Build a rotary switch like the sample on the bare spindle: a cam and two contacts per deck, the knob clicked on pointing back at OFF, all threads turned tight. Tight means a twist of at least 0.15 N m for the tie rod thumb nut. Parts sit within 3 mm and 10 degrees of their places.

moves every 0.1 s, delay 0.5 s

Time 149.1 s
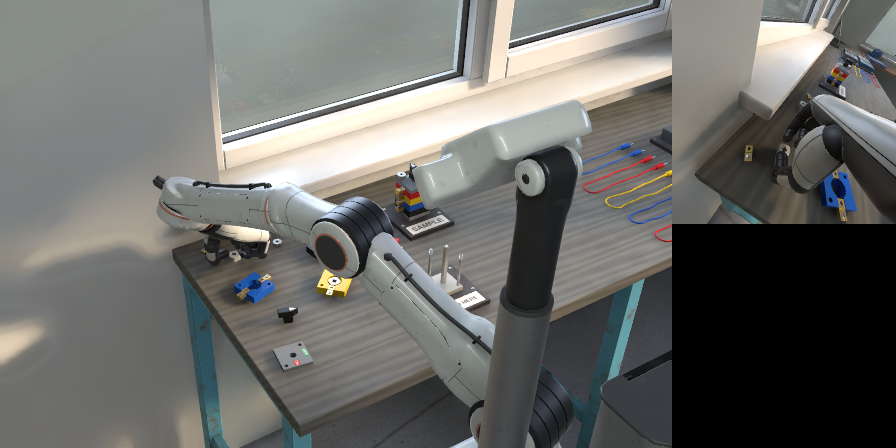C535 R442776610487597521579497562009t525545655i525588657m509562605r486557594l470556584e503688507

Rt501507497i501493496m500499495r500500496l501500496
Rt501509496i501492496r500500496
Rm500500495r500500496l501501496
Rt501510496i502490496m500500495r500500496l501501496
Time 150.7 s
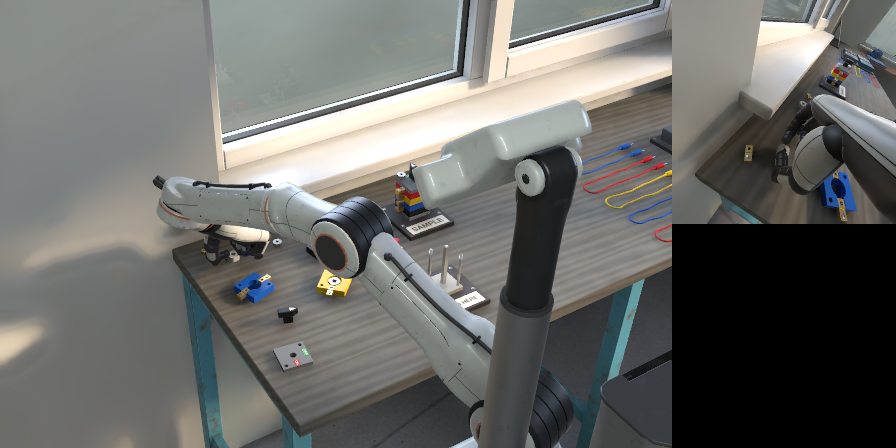C535 R442776610487597521578497562006t525546655i526583657m509562590r486558581l469559573e503688507

R515485474500474501500
R516490473499473501500
R516496473499471501500
R515502474500472501500
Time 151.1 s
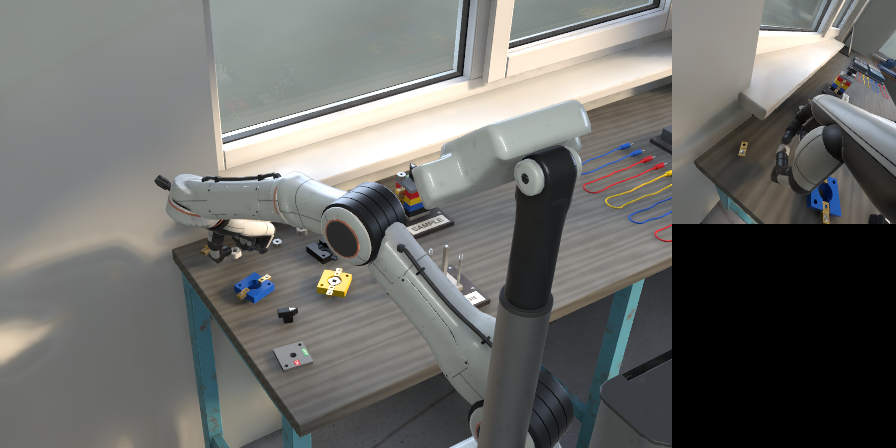C535 R444771606485597519569496573007t525546655i526583657m509564589r486560580l469560572e507680504

R514506477500476501500
R511508480499480501500
R508507486499486501500
R505507493499493500500
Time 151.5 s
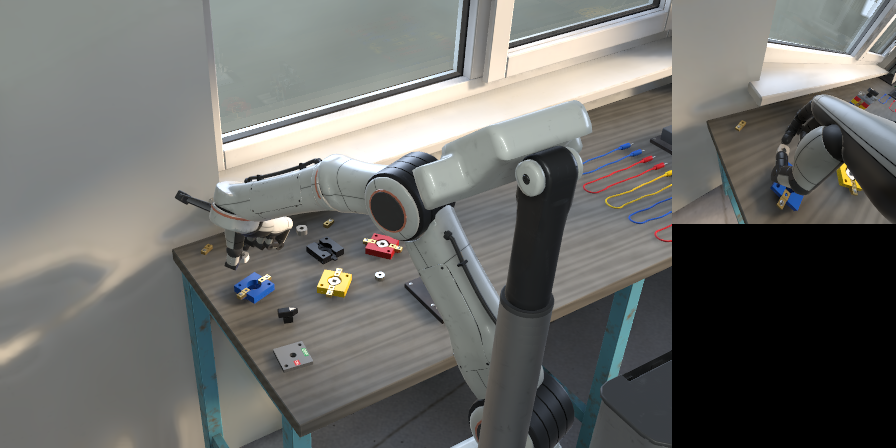C535 R449765594477597512534496594007t525546655i526583657m509564589r486561579l469560572e522660493

R503505498500497500500
R501503500
R501501500
hold
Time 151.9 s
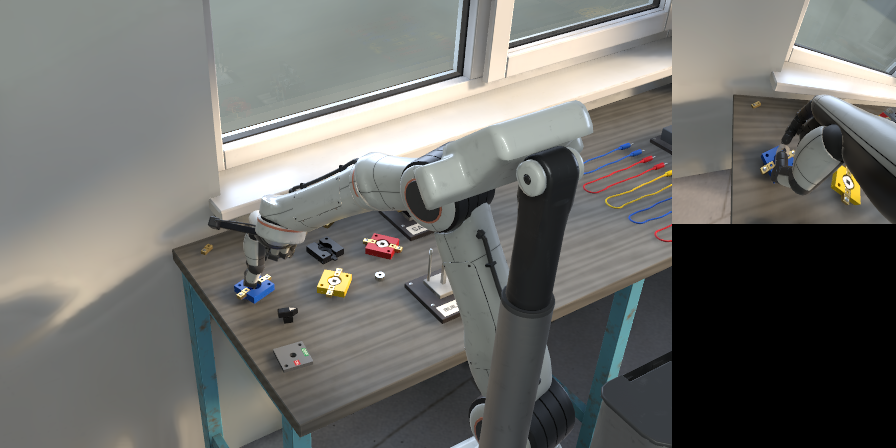C535 R454768584474596504501496600007t525546655i526583657m509564589r486561579l469560572e533652487

hold
hold
hold
hold
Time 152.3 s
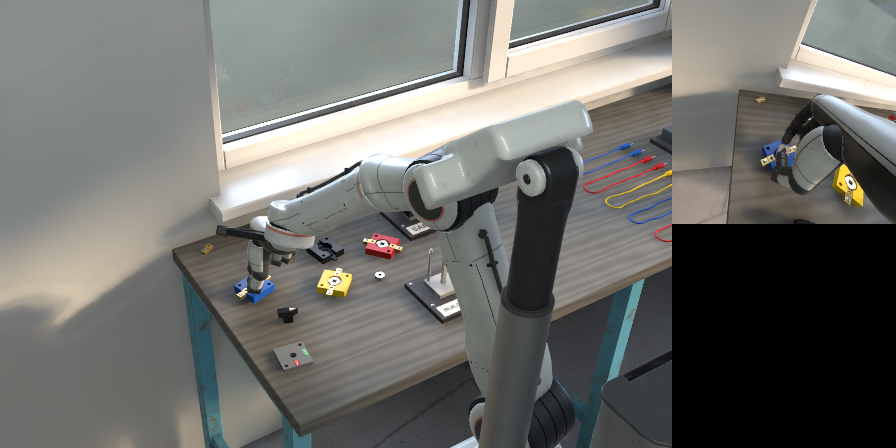C535 R454771583474596503496496600007t525546655i526583657m509564589r486561579l469560572e534652487

hold
R501501500500501499500
R501503500
R501505499
R501504499
R501503499
R500503500
hold
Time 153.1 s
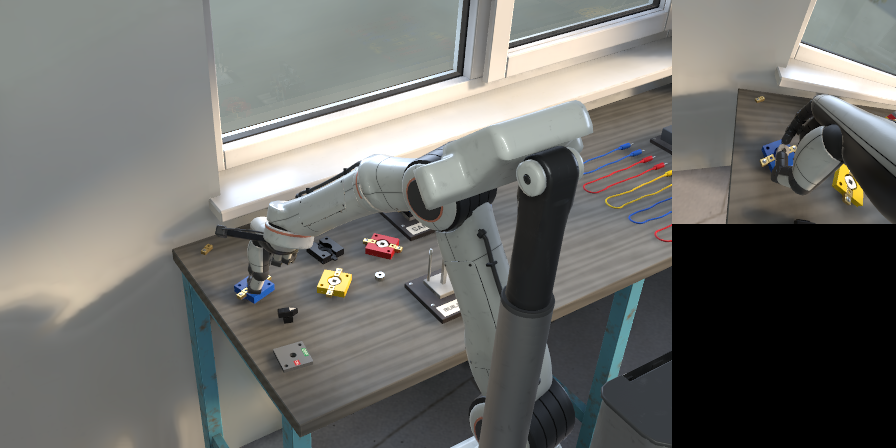C535 R454771584475597503497496600007t525546655i526583657m509564589r486561579l469560572e534652487

R501501499
hold
R501499500
hold
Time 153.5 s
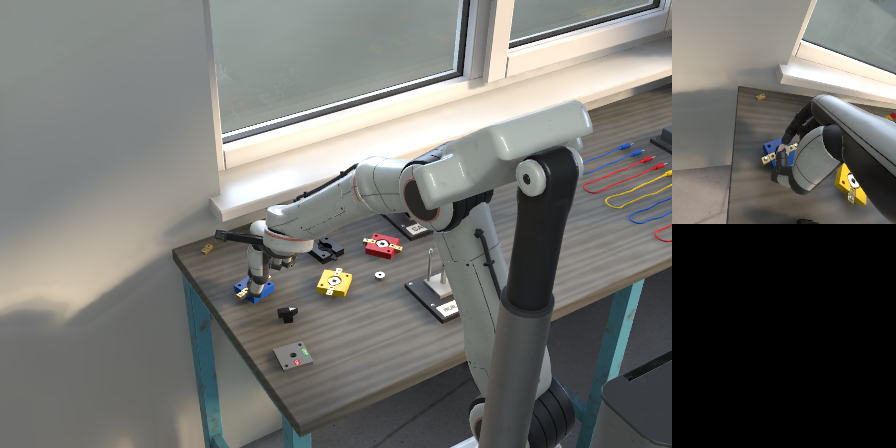C535 R454773583475597503497496600007t525546655i526583657m509564589r486561579l469560572e533652488

hold
Rt500505498i500495497
Rt500499500i500499500
Ri500501500
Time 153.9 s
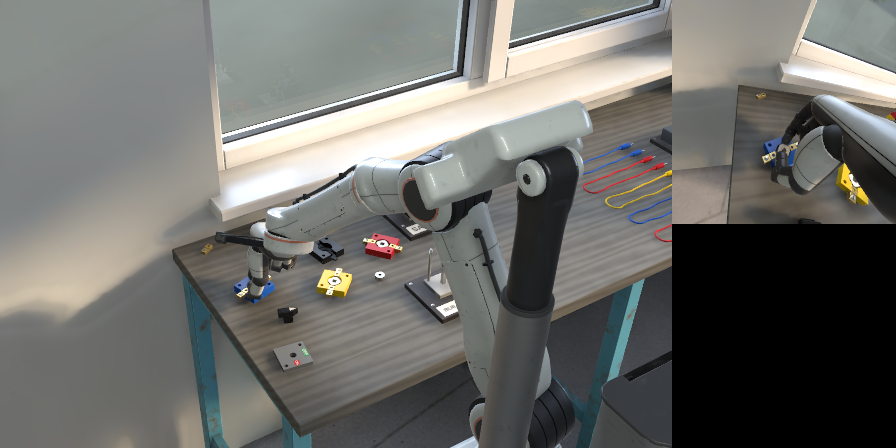C535 R454774583475597503497496600007t525546655i526583657m509564589r486561579l469560572e533653488

Rt500498500i500502500
Rt500497500i500503500
Rt500496500i499507500m500498507r500498506l501497504
Rt500499500m500497510r500498505l500498504
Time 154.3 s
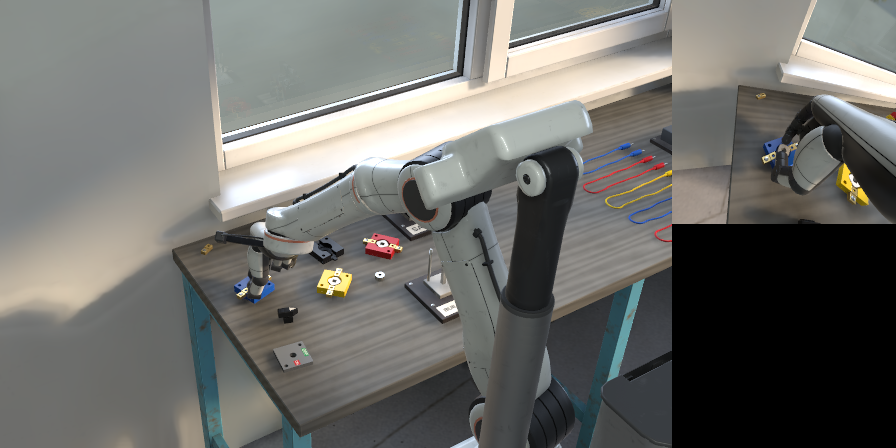C535 R454774584475597503497496600007t525545655i525583657m509564589r486561579l469560572e533653488

Ri499504499m500499512r500497509l501497507
Rm500500509r500499506
Rm500500506r500500505l501500502
Rm500500503r500500503l500500502
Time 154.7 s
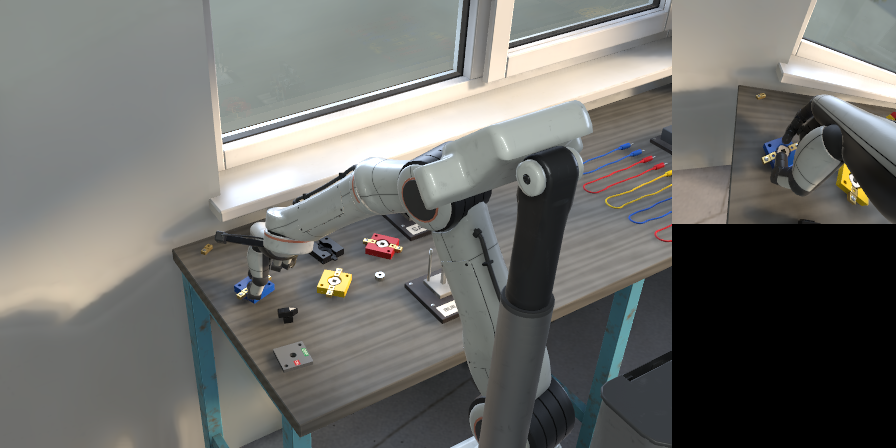C535 R454774584475597503497496600011t524543655i525586657m509564589r486561579l469560572e533653488

Ri500499500r500500503l501499503
Rm500500501l501499504
Rr500499502
Rl500500502
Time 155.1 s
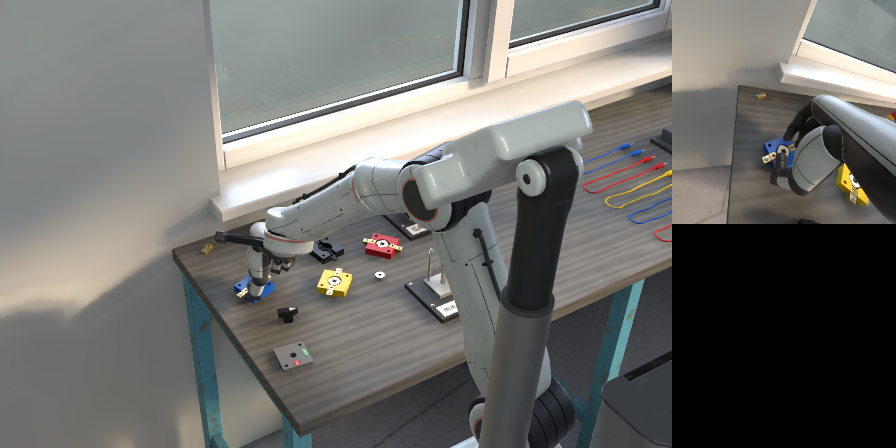C535 R454774584475597503497496600013t524542655i524591657m509562603r486558589l469556580e533653488

R500496500500499499500
R498492502500498498500t500503499i500497499m500501499r500500499l500500499
R495487506501494495500t500502500i500498500m500501501r499500500l501500500
R491485510501490492500t500502499i500498499m500500501
R487484513501487489500i500499500r500500501l500500501
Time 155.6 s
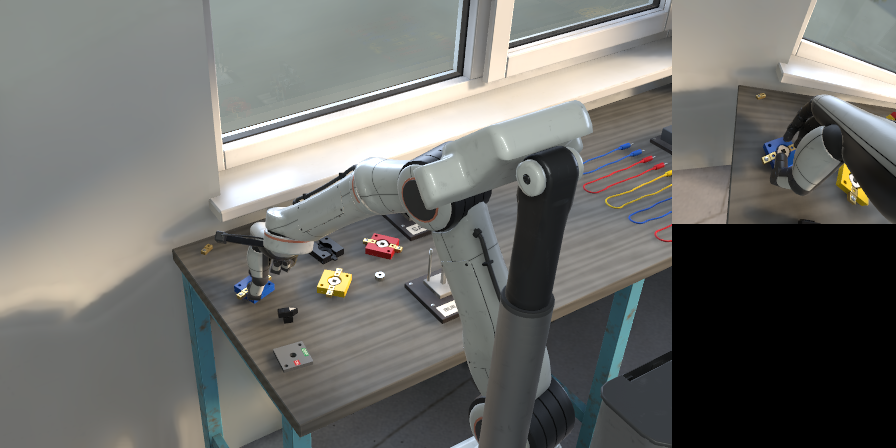C535 R454774584475597503497496600012t524542655i524591657m509561605r486558593l470555584e533653488

R483485516503483486500i500498499
R480488519505479483500t500504499i501495499m500500496r500501497l500501497
R479493520507477482500t500500501i500499501m499500500r499500500l501500500
R478496521509477483500t500501500i500499500r500500501l501500500
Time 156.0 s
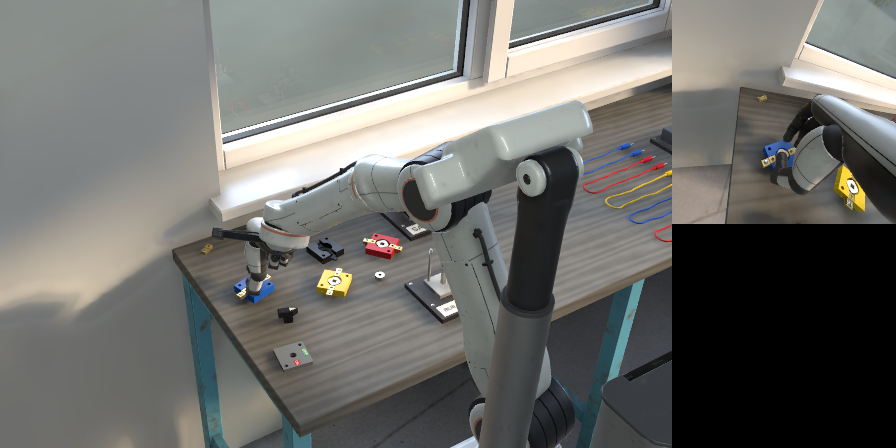C535 R453771585479598503493495600010t525544655i525589656m509562604r486557593l470555584e532653488

R479499520511477485500t500499501i500501501l500500502
R480501519512478486500
R482505518513479487500
R483509517514479488500
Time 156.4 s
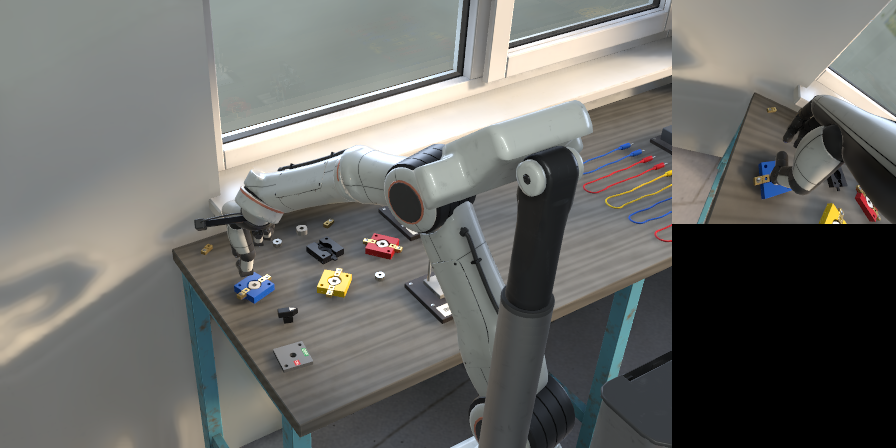C535 R447766592499600504468496595007t525546654i525587656m509561604r486557593l469555584e527657493

R485512514513481491500
R488511512512484494500
R492509509509488496500
R495506506507491497500
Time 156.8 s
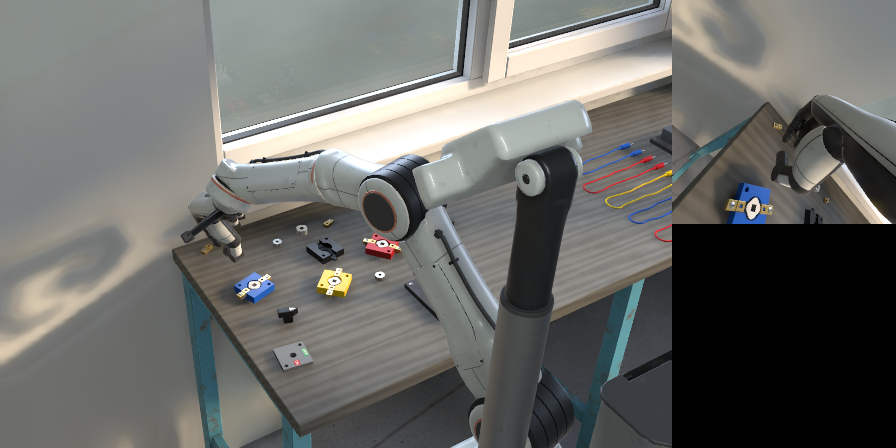C535 R438765602520596521437496578007t525546655i525587657m508561605r486557594l469555585e519665499

R498503503504495499500
R499501501502497500500
hold
hold
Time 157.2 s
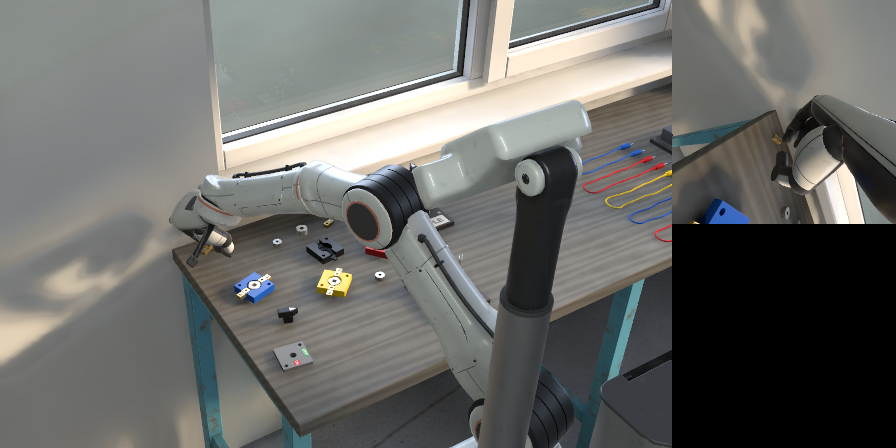C535 R432770610526586543418496557007t525546655i525587657m508561605r486557594l469556585e514671502

hold
hold
hold
hold
